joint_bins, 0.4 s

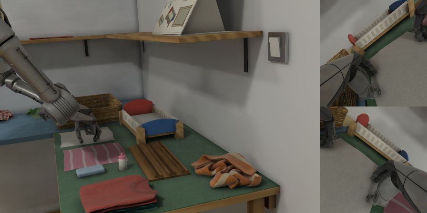R joints 35 6 -94 92 -3 -91 106, 408 122 17, 0 0 -100, 100 -3 0, 45, tips 14 20 134, 26 81 135, 7 81 135, -11 44 71. L joints -9 52 -43 114 -5 -48 62, 418 330 17, 0 0 -100, -100 4 0, 44, tips 14 -20 134, 26 -81 136, 7 -81 135, -11 -43 71. Torso joints 847. Base. Camera 253 -1503 517, 30 93 -22, 95 -32 -7

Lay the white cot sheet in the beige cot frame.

128 128 128 126 128 130 128 56 129 134 128 128 124 128 128 123 128 128 128 128 128 127 128 127 128 129 128 81 129 123 128 128 134 128 128 134 128 128 128 128 128 128 128 128
